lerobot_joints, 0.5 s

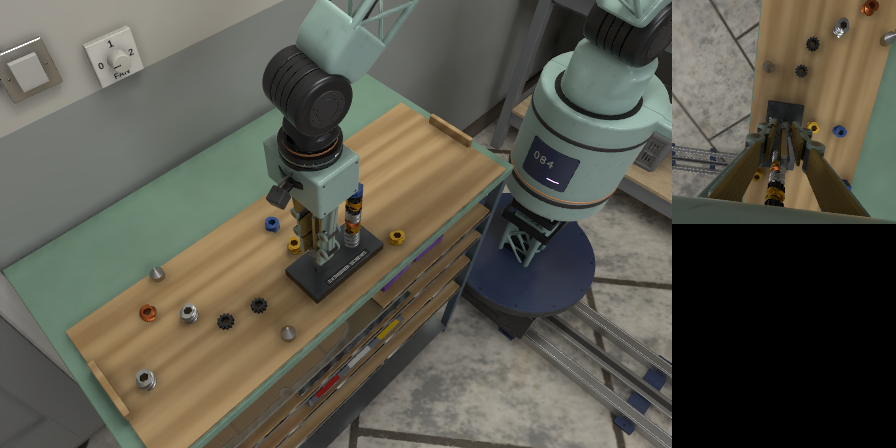R joints 9 37 98 0 45 -9, 811 -122 112, -1 0 -100, 0 -100 0, 28. Torso joints 86. Camera 1145 269 858, -42 -43 -80, -72 69 0
{"j1.pos": 8.8, "j2.pos": 37.4, "j3.pos": 97.7, "j4.pos": -0.1, "j5.pos": 45.5, "j6.pos": -9.0, "grip.pos": 16, "t1.pos": 85.5}

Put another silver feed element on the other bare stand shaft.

{"j1.pos": 8.8, "j2.pos": 40.6, "j3.pos": 99.5, "j4.pos": -0.2, "j5.pos": 40.2, "j6.pos": -9.4, "grip.pos": 24, "t1.pos": 85.6}
